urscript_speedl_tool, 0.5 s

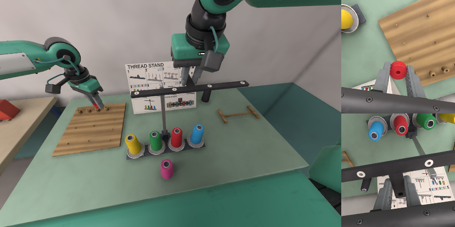R 55 182 296, -5 95 30, -99 0 -16, 21. L -314 336 359, 1 100 1, -91 0 41, 27. Base. Camera 1318, 0 74 67, 100 0 0

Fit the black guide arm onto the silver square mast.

speedl(in_tool([-0.018, 0.050, -0.005, 0.00, 0.02, 0.00]), a=5) # right
rq_move(255) # right
speedl(in_tool([0.006, -0.005, -0.022, 0.00, 0.00, -0.21]), a=5) # left
rq_move(254) # left
set_base([0.000, 0.000, 0.000])
